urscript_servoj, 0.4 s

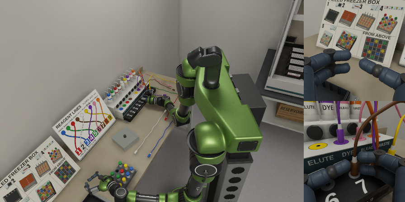R joints 74 12 63 94 -56 -16, 381 -795 860, 53 -84 -5, -84 -54 8, 11, tips 0 -14 127, 12 13 130, -12 14 130. L joints -6 2 93 77 -43 16, 682 73 950, 98 -14 -11, -15 -99 -2, 12, tips 0 16 129, 12 -13 131, -12 -13 131. Torso joints 617. Base. Camera 233 731 2121, 4 -75 -67, -100 1 -7
servoj([1.2913, 0.2153, 1.1025, 1.6354, -0.9808, -0.2809]) # right
rq_move(234) # right
set_thumb([0.000, -0.014, 0.127]) # right
set_index([0.012, 0.013, 0.130]) # right
set_middle([-0.012, 0.014, 0.130]) # right
servoj([-0.1105, 0.0307, 1.6225, 1.3517, -0.7557, 0.2724]) # left
rq_move(231) # left
set_thumb([0.000, 0.016, 0.129]) # left
set_index([0.012, -0.013, 0.131]) # left
set_middle([-0.012, -0.013, 0.131]) # left
set_torso([0.617])
set_base([0.000, 0.000, 0.0000])

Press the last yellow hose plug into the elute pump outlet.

servoj([1.3063, 0.0724, 1.3562, 1.5538, -0.9926, -0.1409]) # right
rq_move(208) # right
set_thumb([0.000, -0.021, 0.130]) # right
set_index([0.012, 0.019, 0.131]) # right
set_middle([-0.012, 0.020, 0.131]) # right
servoj([-0.1782, 0.0663, 1.7167, 1.0880, -0.9669, 0.9180]) # left
rq_move(211) # left
set_thumb([0.000, 0.020, 0.129]) # left
set_index([0.012, -0.019, 0.131]) # left
set_middle([-0.012, -0.019, 0.131]) # left
set_base([0.000, 0.000, 0.0004])
